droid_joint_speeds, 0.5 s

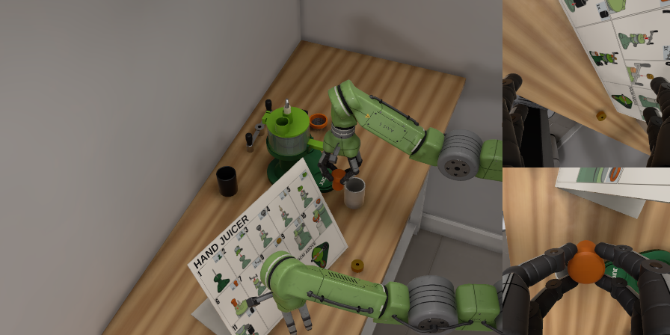R joints 10 -15 88 45 118 157 114, 502 -247 174, 4 8 -100, 99 -17 3, 17, tips 19 -16 146, 18 17 146, -18 16 146, -18 -16 146. L joints 6 6 73 36 144 147 -117, 575 157 187, 6 -36 -93, 48 -81 34, 126, tips 18 74 147, 18 -74 147, -18 -74 147, -18 74 147. Torso joints 764. Base. Camera 393 993 1572, 18 -65 -74, -98 -19 -8

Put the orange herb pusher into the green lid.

[0.14, 1.13, -0.34, -0.77, -0.11, 0.11, -0.22, 0.99, 0.000, 0.000, 0.000, 0.000, 0.000, 0.000, 0.000, 0.000, 0.000, 0.000, 0.000, 0.000, 0.00, -0.01, 0.01, 0.00, 0.00, 0.01, 0.00, 0.00, 0.000, 0.000, 0.000, 0.000, 0.000, 0.000, 0.000, 0.000, 0.000, 0.000, 0.000, 0.000, 0.000, 0.000, 0.000, 0.000]
